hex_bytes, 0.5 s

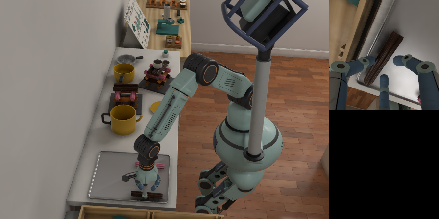R -21 1150 895, 1 100 0, 8 0 100, 39, tips 0 -27 146, 23 14 146, -24 14 147. Base. Camera 2036, 3 63 78, 100 -5 0

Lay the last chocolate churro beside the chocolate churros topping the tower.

8037FC862800800800CB28008388007CC7DE80183A7DE801800800800
